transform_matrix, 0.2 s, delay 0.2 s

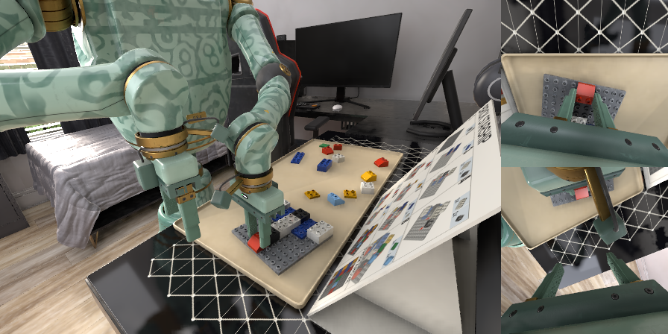R 399 -198 136, -1 0 -100, 99 -10 -1, 80. L 435 -63 35, 0 0 -100, -99 10 0, 30. Base. Camera 730 -322 372, -69 59 -42, 67 74 -7
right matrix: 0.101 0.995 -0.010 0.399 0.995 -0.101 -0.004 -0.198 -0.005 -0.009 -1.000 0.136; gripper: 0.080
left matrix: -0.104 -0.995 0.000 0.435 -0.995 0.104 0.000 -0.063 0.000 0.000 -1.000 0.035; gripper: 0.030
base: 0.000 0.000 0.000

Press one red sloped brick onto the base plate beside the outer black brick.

right matrix: 0.101 0.995 -0.012 0.401 0.995 -0.101 -0.003 -0.199 -0.004 -0.011 -1.000 0.136
left matrix: -0.102 -0.995 -0.001 0.434 -0.995 0.102 0.002 -0.063 -0.002 0.002 -1.000 0.034; gripper: 0.041
base: 0.000 0.000 -0.001
